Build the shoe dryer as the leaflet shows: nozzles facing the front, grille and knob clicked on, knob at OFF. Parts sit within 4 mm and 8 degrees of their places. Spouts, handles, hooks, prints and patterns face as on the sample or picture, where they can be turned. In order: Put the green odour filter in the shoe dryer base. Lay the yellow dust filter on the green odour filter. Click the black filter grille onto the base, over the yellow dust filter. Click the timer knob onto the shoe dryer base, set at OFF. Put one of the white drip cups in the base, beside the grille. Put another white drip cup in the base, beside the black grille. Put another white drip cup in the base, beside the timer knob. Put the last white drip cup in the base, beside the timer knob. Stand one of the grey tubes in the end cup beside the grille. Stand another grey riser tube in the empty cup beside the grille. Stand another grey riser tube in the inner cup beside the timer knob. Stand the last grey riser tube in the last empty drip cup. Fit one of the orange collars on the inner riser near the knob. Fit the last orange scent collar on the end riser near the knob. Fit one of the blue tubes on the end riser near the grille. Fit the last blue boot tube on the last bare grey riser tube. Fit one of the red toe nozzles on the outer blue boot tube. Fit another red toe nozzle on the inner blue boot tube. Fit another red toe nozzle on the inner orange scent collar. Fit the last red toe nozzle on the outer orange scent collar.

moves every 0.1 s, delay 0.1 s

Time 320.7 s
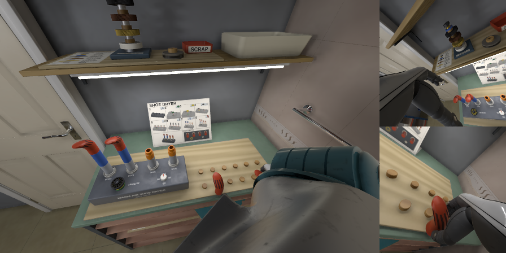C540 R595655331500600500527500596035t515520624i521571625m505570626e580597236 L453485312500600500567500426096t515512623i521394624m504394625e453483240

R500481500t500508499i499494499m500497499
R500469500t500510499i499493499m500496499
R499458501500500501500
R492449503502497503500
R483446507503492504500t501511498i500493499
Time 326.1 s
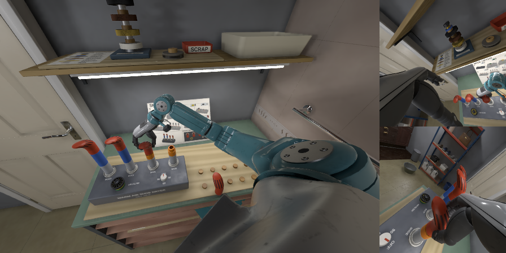C540 R452607346500600497401500483033t514522624i521570625m504569626e538584332 L453485312500600500567500426096t515512623i521394624m504394625e453483240

R500509500
R500510501
R500512501
R501513501
R501514501
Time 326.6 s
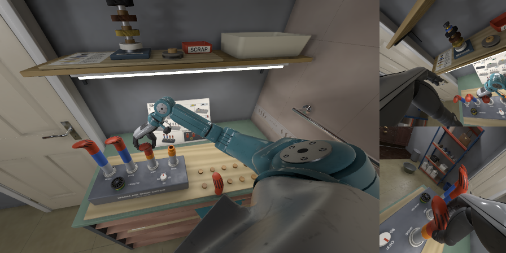C540 R452609346499600498401499483032t514522624i521569625m504568625e538585332 L453485312500600500567500426096t515512623i521394624m504394625e452483240

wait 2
R501507501t502516497i500490498m500495499
R501500501t500500501i500499500m500499500
R500499501t500499500i500501500m500501500
Rt500499500i499501500m500502500
R501500500t500499499i500502500m500502500
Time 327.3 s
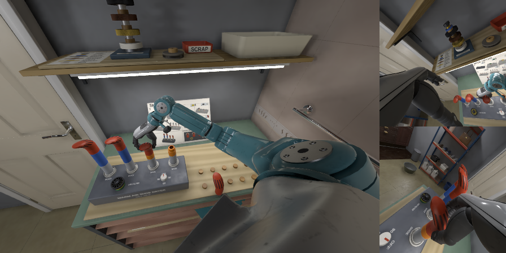C540 R452608346500600497401500483036t514519624i522571625m504569626e538584331 L453485312500600500567500426096t515512623i521394624m504394625e453483240

Rt500498500i500502500m500503500
Rt500493500i500509500m500511500
R500499500t501489500i500514499m500516499
R500499500t501485500i500517500m500518500
Ri500512500
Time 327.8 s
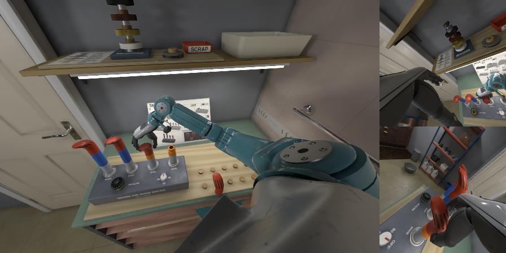C540 R452609346500600497401500483052t514513624i521579625m504580626e538584331 L453485312500600500567500426096t515512623i521394624m504394625e453483240

hold
hold
hold
Re493508493
Re486516486
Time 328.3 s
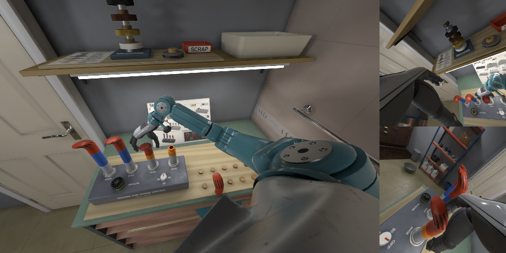C540 R452608346500600497401500483075t515502624i521591625m504591626e538584331 L453485312500600500567500426096t515512623i521394624m504394625e453483240

Re483518482
Re482516482
R500500500e481514482
Re485509487
hold
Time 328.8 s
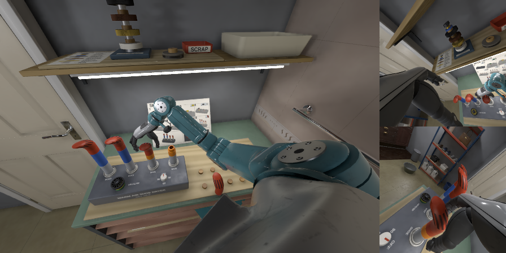C540 R452608346500600497401499483075t515502624i521591625m504591626e530593323 L453485312500600500567500426096t515512623i521394624m504394625e453483240

hold
R500493500
R500485500
R500474500
R500464500500499500500
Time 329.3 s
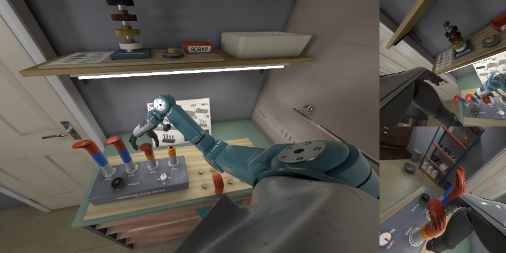C540 R452605346500600497401500483075t515502624i521591625m504591626e527592322 L453485312500600500567500426096t515512623i521394624m504394625e453483240

R500452500500495500500e491473520
R502444501500492500500e499460531
R512445507500493500500e514454535
R525455513e530456532
R540482518499508500500e548479519
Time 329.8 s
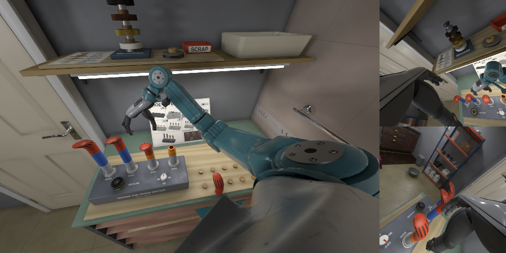C540 R454580347500600498403500475075t515502624i521591625m504591626e527576335 L453485312500600500567500426096t515512623i521394624m504394625e453483240

R550510520500518500500e560504503
R553527517500525500500e565518491
R552534513500528499500e565519483
R549536508500530499500
R545535504500532499500
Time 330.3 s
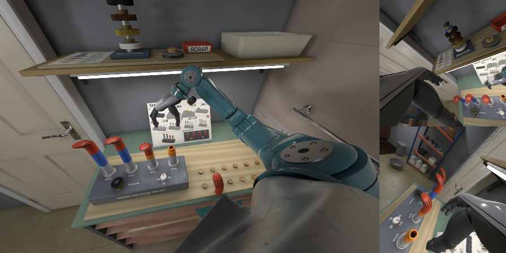C540 R479584356500600498400500508075t515502624i521591625m504592626e558576336 L453485312500600500567500426096t515512623i521394624m504394625e453483240

R541532499500533499500
R537530495500533499500e541508471
R534528492500533499500e530512470
R532527490500534499500e522515470
R529526489500534498500e514517472
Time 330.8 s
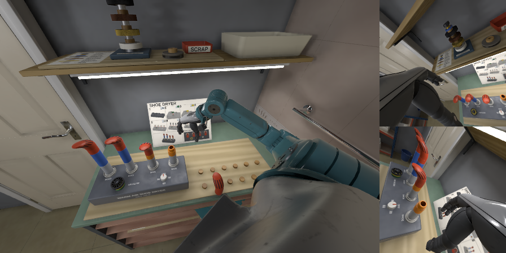C540 R502602355499600499427500568075t515502624i521591625m504592626e586583317 L453485312500600500567500426096t515512623i521394624m504394625e453483240

R527525487500533498500
R525523485500533499500
R524523484500534499500
R523522483500534499500
R521521482499533499500
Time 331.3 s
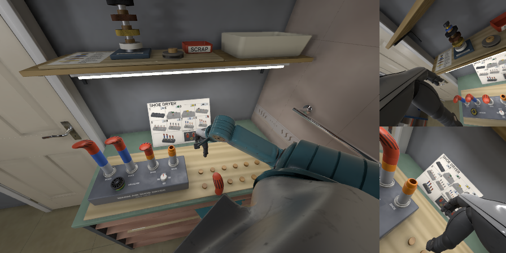C540 R517615347499600500481500598075t515502624i521591625m504592626e587593302 L453485312500600500567500426096t515512623i521394624m504394625e453483240

R519521481499533499500
R518520481500532499500e483523473
R513515484500525499500e484519477
R507510489500517500500e472526465
R506508492499513499500e462530453
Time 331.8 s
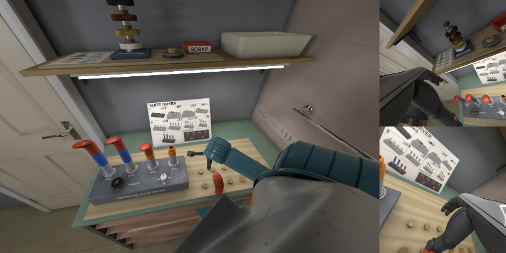C540 R526624338499600500535500594075t515502624i521591625m504592626e578605287 L453485312500600500567500426096t515512623i521394624m504394625e453483240

R507508491499513499500e468521461
R507508491500513499500e476512471
R510511487500519499500e471511465
R514515481500527499500e463509457
R514516479500530499500e464505459
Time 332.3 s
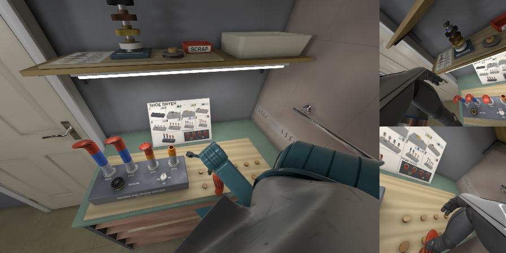C540 R530629332499600499562501579075t515502624i521591625m504592626e560613265 L453485312500600500567500426096t515512623i521394624m504394625e453483240

R512514480501528499500e469501467
R508509487500519500500e480499480
R504504495500508500500e491500492
hold
hold
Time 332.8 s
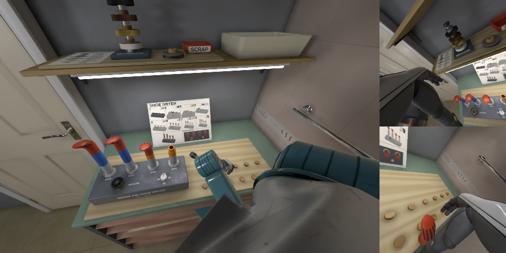C540 R535634325500600500585501553075t515502624i521591625m504592626e552614256 L453485312500600500567500426096t515512623i521394624m504394625e453483240

hold
hold
R502509497500502500500t500503500i500498500m500499500e507498497
R504519493500505500500t500506500i500495500m500495500e514497494
R505528490500506500500t500506500e519496494
R505533491500506500500t500506500i500495500m500495500e516496493
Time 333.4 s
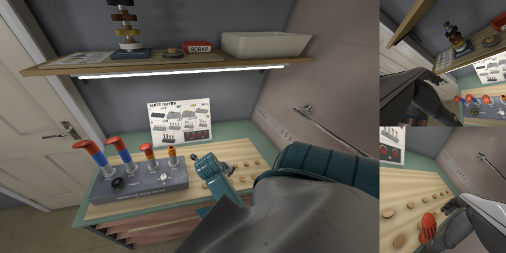C540 R536638324500600500586500550071t515504624i521589625m504590626e554613255 L453485312500600500567500426096t515512623i521394624m504394625e453483240

R503533495t500505500i500495500m500495500e508497492
R501530498500501500500t500505500i500495500m500495500e503498494
R500521499t500505500i500495500m500495500e504499499
R500512499t500504500i500495500m500495500e506499503
R500506500t500504500i500495500m500495500e507499505
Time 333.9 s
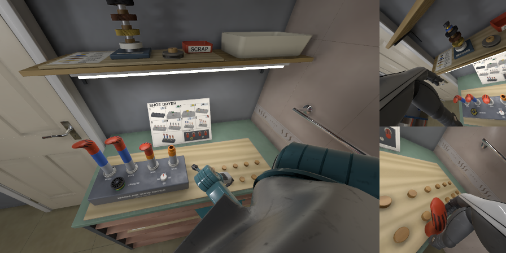C540 R537653321500600500589500545055t515512624i521582625m504582626e559612252 L453485312500600500567500426096t515512623i521394624m504394625e453483240

Rt500504500i500495500m500494500e507499506
Rt500504500i500495500m500494499
Rt500504500i500495500m500494500
Rt500504500i500495500m500495500
Rt500504500i500495500m500495500
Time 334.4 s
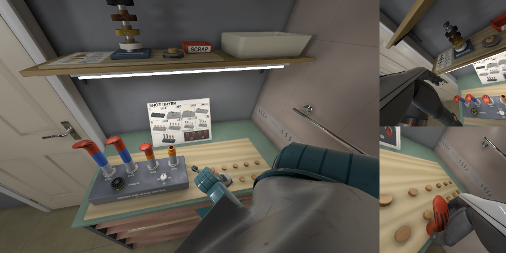C540 R537655321500600500589500545040t515518624i521573625m504573625e562611254 L453485312500600500567500426096t515512623i521394624m504394625e453483240

Rt500504500i500495500m500495500
Rt500499500i500499500m500495500
Rt500503500i500498500m500499500
Rt501509499i500495499m500499499
Rt501514497i499493498m500498498
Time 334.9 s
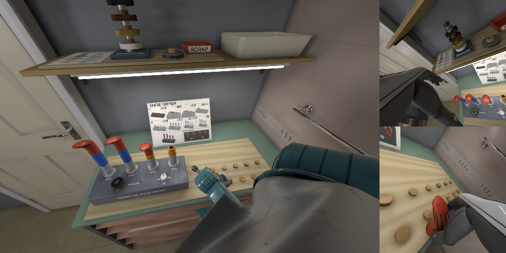C540 R537655321500600500589500545037t515518624i521570626m504569626e562611254 L453485312500600500567500426096t515512623i521394624m504394625e453483240

Rt500510499i499495499m500498499
R500499500t500510498i499493498m500496499
R500491500i500492498m500495499
R500481501t501510498
R499469503500498500500t501511498
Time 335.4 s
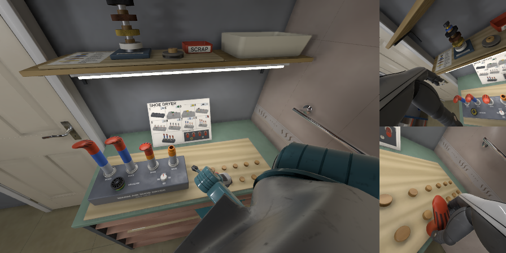C540 R537653321500600500589500545034t515520624i521570625m504569625e562612254 L453485312500600500567500426096t515512623i521394624m504394625e453483240

R498460508500494500500t501512498e494504510
R496454519500485500500e490505515
R494454529500476500500t501513498i499492499e489506523
R491461534500470500500m500496499e499504532
R489470535500467499500
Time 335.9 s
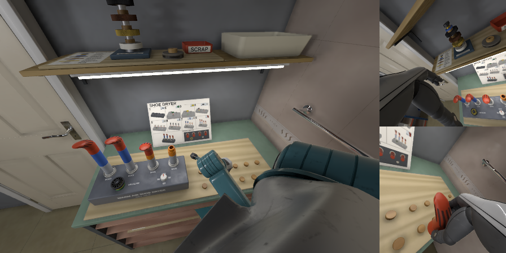C540 R535632329499600500578500563033t515521624i521569625m504568625e558614261 L453485312500600500567500426096t515512623i521394624m504394625e453483240

R488477534500466499500i500491498
R486482531500466500500
R484484527500466501500
R483485524501466501500e517491528
R482486522501466500500e517490528
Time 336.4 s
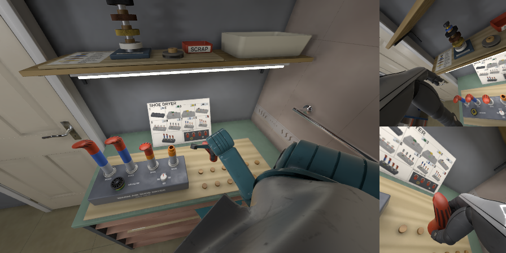C540 R528619346500600499525500597032t515521624i522569626m504568625e564612280 L453485312500600500567500426096t515512623i521394624m504394625e453483240

R481486520500466500500e513489528
R479486516500467501500e509488528
R477485513500467501500
R476486511500466501500
R475486509500466501500
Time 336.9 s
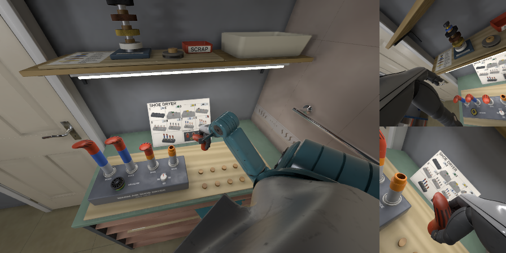C540 R517612356501600500463500593032t515521624i522569626m504568625e571606296 L453485312500600500567500426096t515512623i521394624m504394625e453483240

R474486505500466501500
R472486502500466500500
R470485499500467500500
R469485497499467501500e483486528
R468486494499466501500e478487527
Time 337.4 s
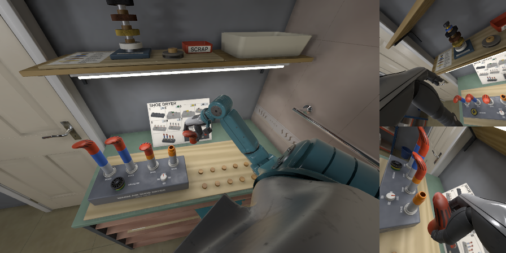C540 R503604359501600501415500553032t515521624i522569626m504568625e569598312 L453485312500600500567500426096t515512623i521394624m504394625e453483240

R468486492500467500500e476486526
R469487490500469500500t500513498m501496499e474487523
R471488489500472501500e474488519
R474490489500477501500e481487517
R479492491500482500500e488485515
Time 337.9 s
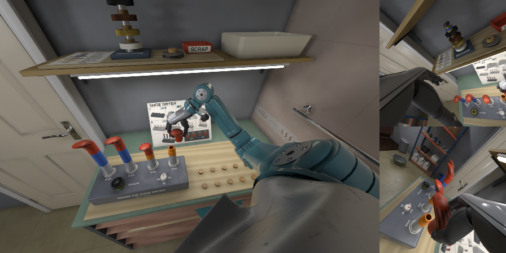C540 R485596354500600500400500492032t515521625i522569626m504569625e554589327 L453485312500600500567500426096t515512623i521394624m504394625e453483240

R485494493500487500500e490489510
R490496494500491501500
R494498496500495501500
hold
hold
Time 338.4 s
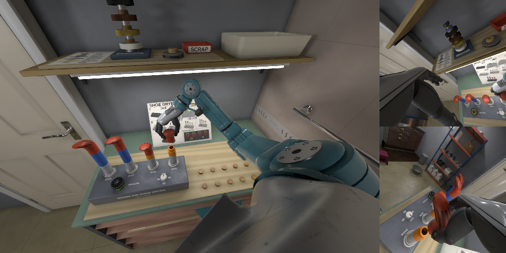C540 R478594351500600501404500474032t514521625i522569626m504569625e551586330 L453485312500600500567500426096t515512623i521394624m504394625e453483240

hold
R500507498499498499500t502521495i499486496m500493498
R500515496499497498500t503529491i498481494m500490497
R500519496499497498500t503530490m500490496
R500519497499497499500t503531490i499479493m501488496
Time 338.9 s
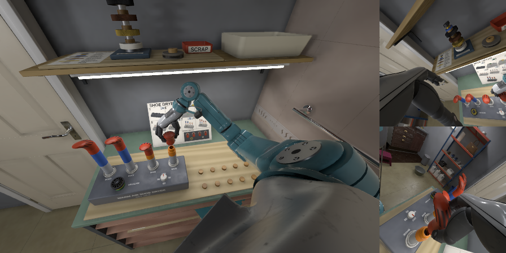C540 R478598349501600499404501471031t515522624i521568625m504568625e551587329 L453485312500600500567500426096t515512623i521394624m504394625e453483240

R500515498
R500511499
R500507500
R500507500
R500507500
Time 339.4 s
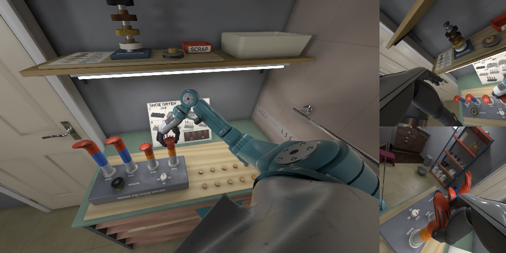C540 R478605349502600499405501469031t515522624i522568625m505568625e552589327 L453485312500600500567500426096t515512623i521394624m504394625e452483240

R500507500
R500508500
R500508500
R500510500
R500513501
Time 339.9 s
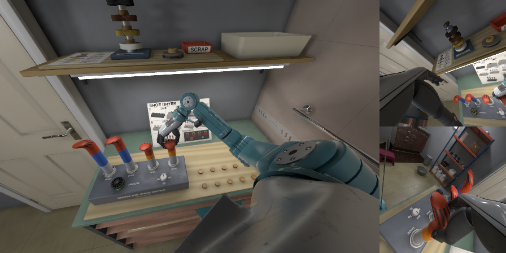C540 R478607349501600499405501469031t515523624i522568625m505568625e552590327 L453485312500600500567500426096t515512623i521394624m504394625e452483240

R500515501
R500511500t504531490
R500507499
R501507498
hold
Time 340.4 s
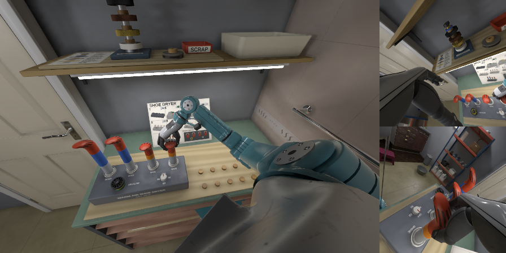C540 R478611349501600499405501469031t514522624i522568625m505568625e553592325 L453485312500600500567500426096t515512623i521394624m504394625e452483240

hold
hold
hold
R501507501
R502508502t505531490
R502508502
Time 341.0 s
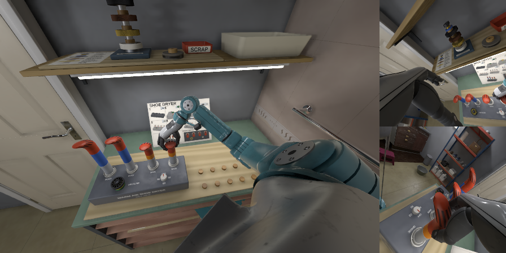C540 R478611350501600499405501469030t515522624i522568625m505568625e553592325 L453485312500600500567500426096t515512623i521394624m504394625e452483240

hold
hold
hold
R501505500500505499500
R501502500500508499500t505530490i498480494m500490497
R501504500500506499500
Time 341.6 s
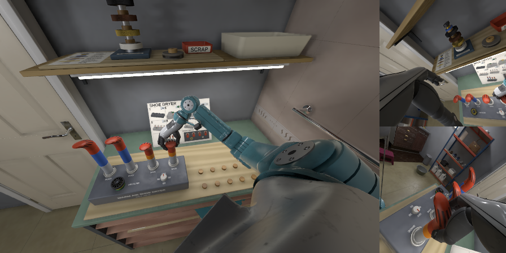C540 R478611350501600499404501471031t515522624i522568625m505568625e554592325 L453485312500600500567500426096t515512623i521394624m504394625e452483240

R501507500
R501509500t504528491i498481494
R501512500
hold
Rt502528492i499482495
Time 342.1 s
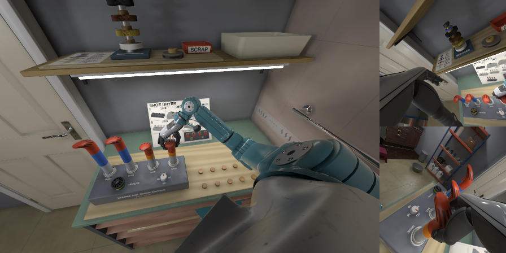C540 R478611350501600500403501476031t515522624i521568625m504567625e554592324 L453485312500600500567500426096t515512623i521394624m504394625e452483240

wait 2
R501505500t501514497i499491498m500495499
R501500500t501500500i499500500m500499500
R501500500t500499500i500501500m500501500
R501500500t500499500i500501500m500502500
Rt500499500i500502500m500502500
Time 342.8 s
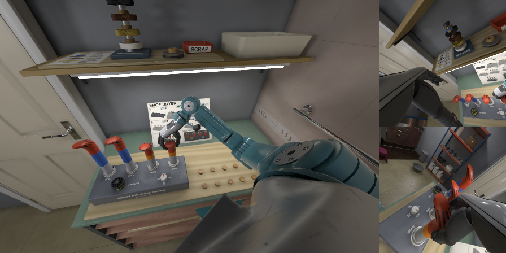C540 R478611350502600499403502476035t515520624i521569625m504569625e554592324 L453485312500600500567500426096t515512623i521394624m504394625e453483240

Rt500498500i500502500m500502500
R500500500t501493500i500509500m500510500
R500498500t500489500i500514500m500517500
R500493500t500485500i500517500m500518500
R500486500t500488500i500514500m500514500
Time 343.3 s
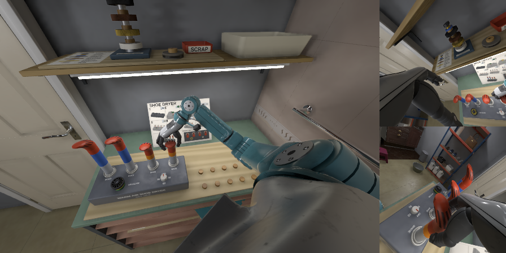C540 R479610350502600499403502476055t515512624i522581626m504582626e554592324 L453485312500600500567500426096t515512623i521394624m504394625e453483240

R500477500
R500469500m500503500
R500460500
R501454499500501500500e497476519
R508456492500505500500e514471518
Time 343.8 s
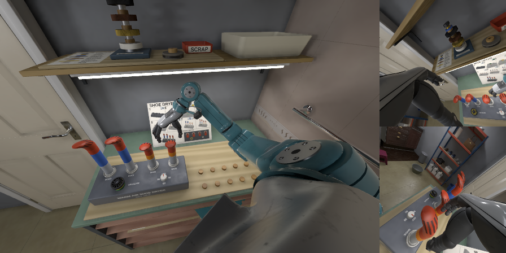C540 R479591349502600499403502477075t515502624i522592626m504592626e552584332 L453485312500600500567500426096t515512623i521394624m504394625e453483240

R515463484500510500500e522478511
R521477477500514501500
R524489473500516501500
R524495474500516501500
R522497476500515501500
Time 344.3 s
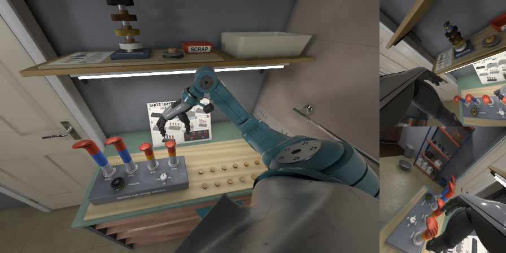C540 R488580339501600500400501499075t515502624i522592626m504592626e563578333 L453485312500600500567500426096t515512623i521394624m504394625e453483240

R519498480499513500500e525495493
R515498484499510500500e524489496
R511498488500507500500e518490497
R507499492500505500500
R504500496
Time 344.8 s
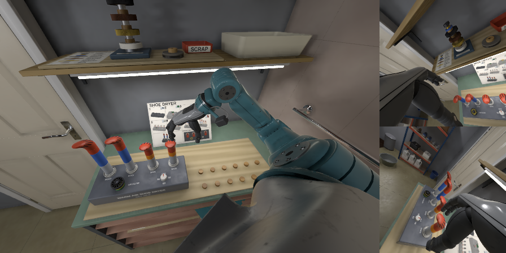C540 R497579330500600501402500519075t515502624i522592626m504592626e577575329 L453485312500600500567500426096t515512623i521394624m504394625e453483240

hold
R500500500
hold
hold
hold
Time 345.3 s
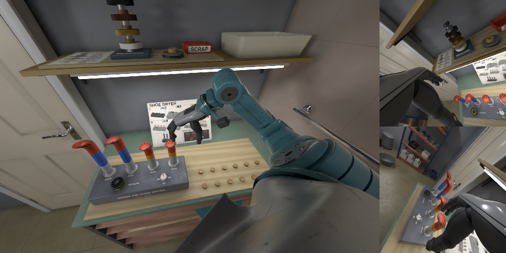C540 R497578329500600500402500520075t515502624i522592626m504592626e577575329 L453485312500600500567500426096t515512623i521394624m504394625e453483240

hold
hold
hold
hold
hold
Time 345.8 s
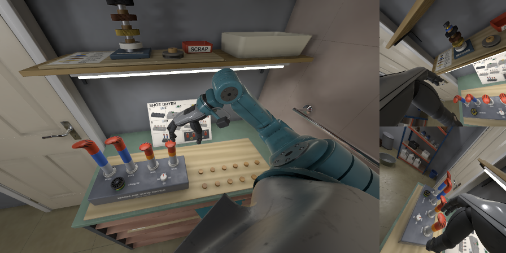C540 R497579329500600500402500520075t515502624i522592626m504592626e577575329 L453485312500600500567500426096t515512623i521394624m504394625e453483240

done
